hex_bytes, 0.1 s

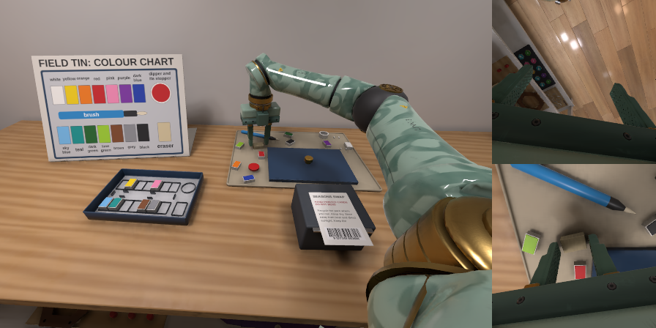R 41 339 565, 0 100 1, 99 0 17, 41. L -340 263 -187, 2 100 -2, -69 0 -72, 110. Base. Head -46 37. Camera 368, 0 61 79, 100 0 0

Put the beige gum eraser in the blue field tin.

8047FC80C800800800A14800800800800800800000800800800800800
